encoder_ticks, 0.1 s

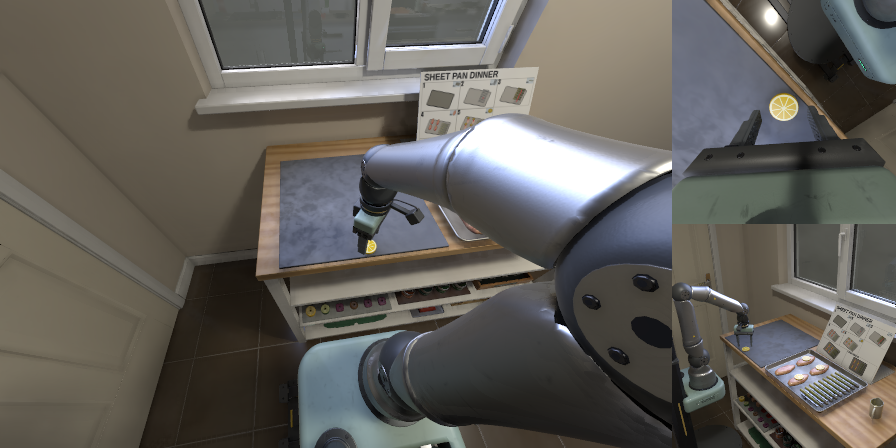R joints -7 -10 -5 134 -1 56 132, 329 6 46, -1 0 -100, -77 64 0, 66. Torso joints 352. Base. Head -8 51. Camera 9 139 518, 63 -9 -77, -15 -99 0
1968,1937,1989,3577,2034,2683,3552,66,352,0,0,2048,1952,2625

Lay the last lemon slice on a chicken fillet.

1970,1954,1988,3598,2035,2642,3549,66,352,0,0,2048,1953,2625
